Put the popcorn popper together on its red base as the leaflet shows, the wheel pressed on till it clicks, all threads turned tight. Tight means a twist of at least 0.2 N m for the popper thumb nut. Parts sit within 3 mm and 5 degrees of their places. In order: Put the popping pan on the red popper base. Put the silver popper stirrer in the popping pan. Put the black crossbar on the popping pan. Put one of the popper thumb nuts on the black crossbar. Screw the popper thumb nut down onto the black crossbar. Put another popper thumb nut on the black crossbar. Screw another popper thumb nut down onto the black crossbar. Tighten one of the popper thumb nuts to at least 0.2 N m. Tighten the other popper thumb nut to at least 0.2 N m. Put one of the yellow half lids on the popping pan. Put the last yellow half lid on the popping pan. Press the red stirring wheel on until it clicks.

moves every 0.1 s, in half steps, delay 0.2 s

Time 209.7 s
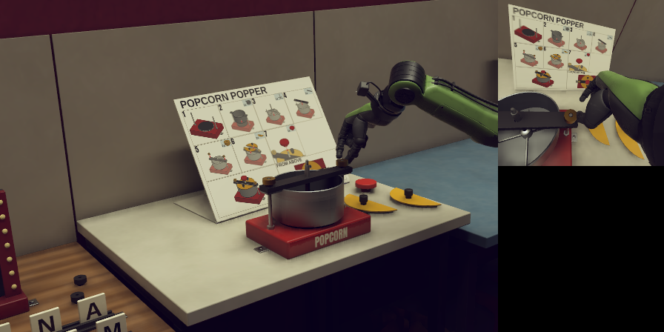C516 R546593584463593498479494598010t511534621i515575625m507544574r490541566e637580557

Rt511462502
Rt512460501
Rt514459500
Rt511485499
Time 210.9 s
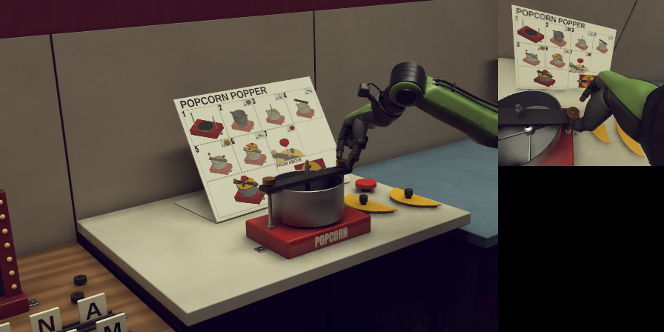C516 R546593582463593498479494598029t516516624i515575625m507544574r490541566e638580556

R494464483503494497500t499504500
R494472485505486492500t500503500
R496490489510480486500t501500500
R496502491513476482500t501499500
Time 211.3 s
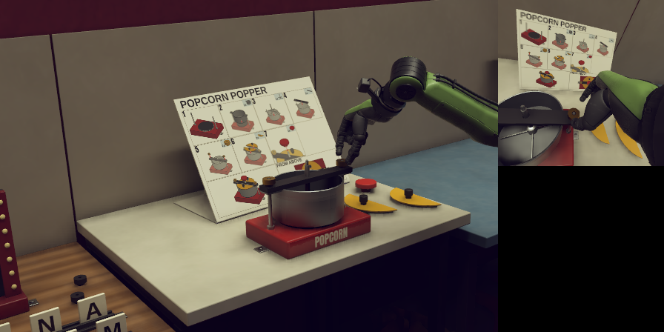C516 R545588581464593498475493597025t514520624i515575625m507544574r490541566e635579556

R497502493513474482500
R496502491515474482500t500499500
R496500491515472482500t500499500
R497500493515474484500
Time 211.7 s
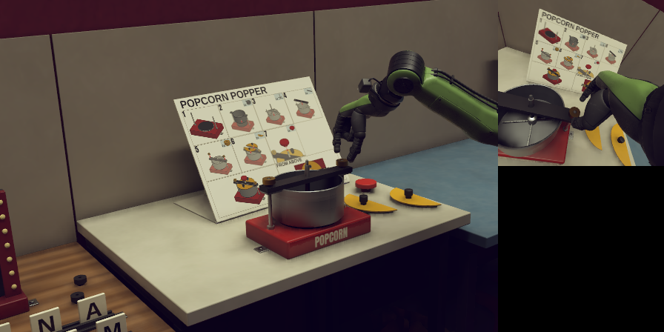C516 R545589579476597501458489590025t515519624i515575625m507544574r490541566e633579554

R498500494513474484500
R496500495513474482500
R495500493515474482500
R495500493515472484500
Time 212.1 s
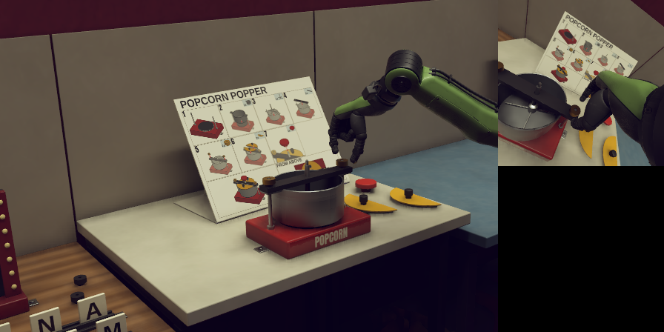C516 R545589578486599507442486580026t515519624i515575625m507544574r490541566e632579554

R498500494515474484500
R499500496515474484500
R497500497515474482500
R496498495515474484500
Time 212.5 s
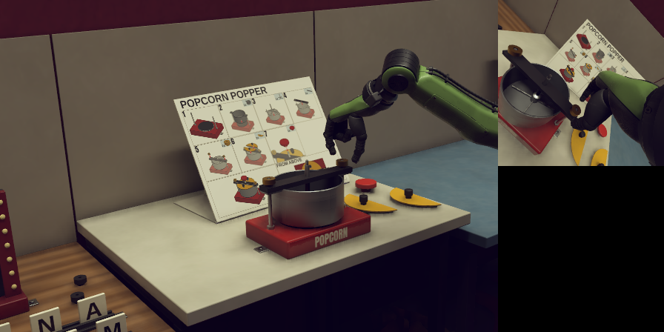C516 R545589577496599516426487566026t515518624i515575625m507544574r490541566e630579552

R496496495515474484500
R497496497513474484500
R497496497514476486500
R497498497512478487500
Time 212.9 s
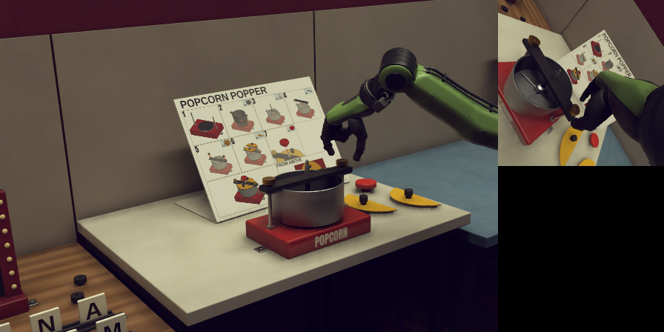C516 R544588577504596527413490549026t515518624i515575625m507544574r490541566e628579551

R497498497511482489500
R497498499506490493500
hold
hold
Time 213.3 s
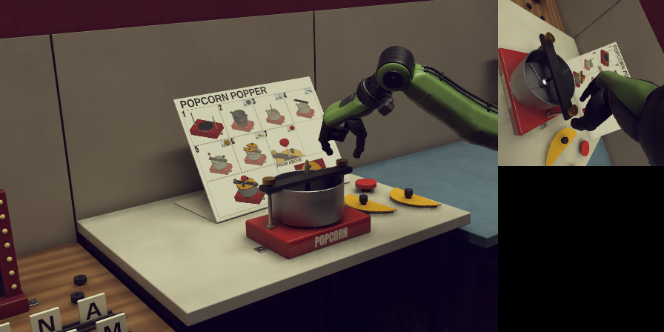C516 R544588577508593536406495534026t515518624i515575625m507544574r490541566e627579550

R500500500
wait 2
R498512501500498500500
R499524503
R500526504502498499500
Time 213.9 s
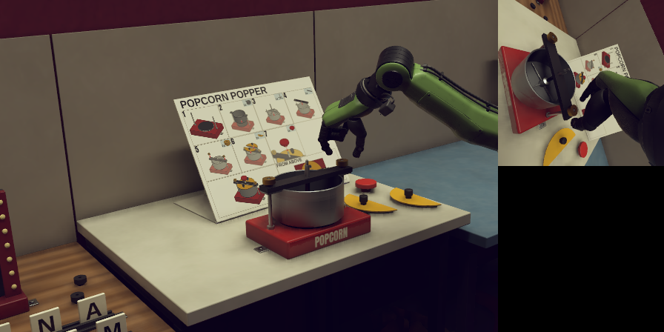C516 R544588577509592537405496532026t515518624i515575625m507544574r490541566e627578550

R501522504503498501500
R501512502
hold
hold
